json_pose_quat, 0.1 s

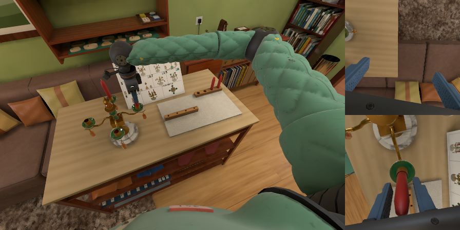R 642 48 252, -1 3 -100, 97 23 0, 36. L 538 598 556, 0 0 -100, 0 100 0, 110. Base. Head -9 50. Camera 137 -64 705, 63 -8 -78, -16 -99 -3
{"right": {"position": [0.642, 0.048, 0.252], "rotation": [0.012, -0.619, -0.785, -0.010], "gripper": 0.036}, "left": {"position": [0.538, 0.598, 0.556], "rotation": [0.001, 0.001, -1.000, 0.000], "gripper": 0.110}, "base": [0.000, 0.000, 0.000], "head": [-0.163, 0.875]}

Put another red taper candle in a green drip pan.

{"right": {"position": [0.642, 0.048, 0.264], "rotation": [0.012, -0.620, -0.785, -0.009]}, "left": {"position": [0.537, 0.600, 0.557], "rotation": [0.001, 0.002, -1.000, 0.000]}}
